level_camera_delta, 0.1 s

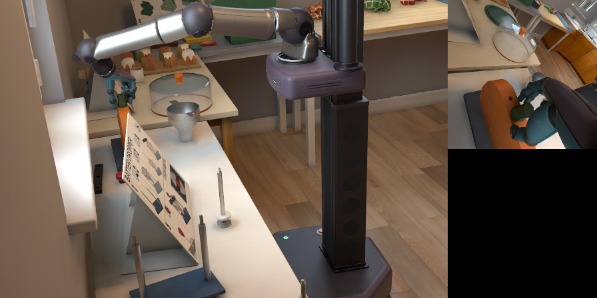R -393 707 1955, -1 100 0, 59 0 81, 45, tips 14 17 124, 24 76 125, 6 77 125, -10 41 66, -21 39 59. Base. Camera 1668, -3 42 91, 100 8 0

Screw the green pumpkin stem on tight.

R499498500500500500499t500500500i501500500m500500500r500500499l500500500 B500500500
